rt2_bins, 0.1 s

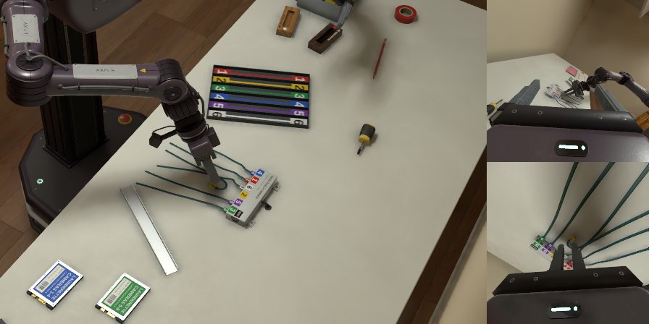R 601 -155 839, 46 6 -88, -76 54 -36, 14. L 578 231 1097, 37 -93 -7, -83 -36 42, 110. Camera 1348 -1085 2309, -38 52 -76, 76 64 7

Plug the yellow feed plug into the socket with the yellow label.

0 128 128 128 130 133 123 222 128 128 128 128 128 128 0
